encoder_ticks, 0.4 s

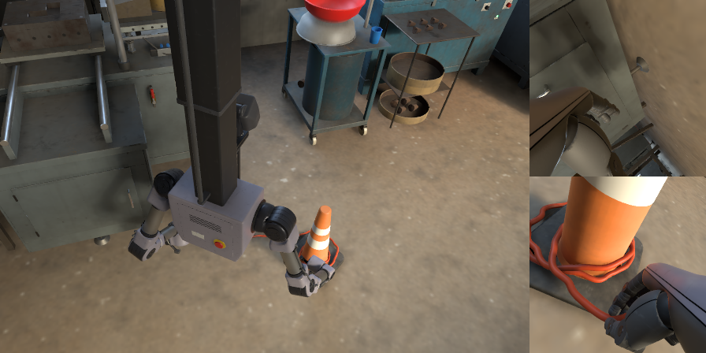R joints -6 20 57 -155 33 -166, 331 -341 103, -22 19 -96, 87 -40 -28, 4, tips 20 42 121, 22 62 125, 5 60 125, -11 37 59, -27 36 55. L joints -30 16 92 126 100 -151, 33 486 257, -82 55 -15, -57 -80 19, 96, tips 15 12 123, 26 -105 124, 5 -106 125, -16 -106 122, -40 -102 103. Torso joints 23. Base. Camera -795 -486 2003, 64 25 -72, 40 -91 4
1980,2281,2702,282,2421,158,4,20,42,121,22,62,125,5,60,125,-11,37,59,-27,36,55,1707,2225,3094,3486,3184,325,96,15,12,123,26,-105,124,5,-106,125,-16,-106,122,-40,-102,103,23,0,0,2048

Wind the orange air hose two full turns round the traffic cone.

2001,2291,2659,271,2396,163,0,21,49,119,21,59,125,5,48,119,-11,37,59,-26,37,55,1705,2223,3095,3484,3184,326,96,15,12,123,26,-105,124,5,-106,125,-16,-106,122,-40,-102,103,23,0,0,2048
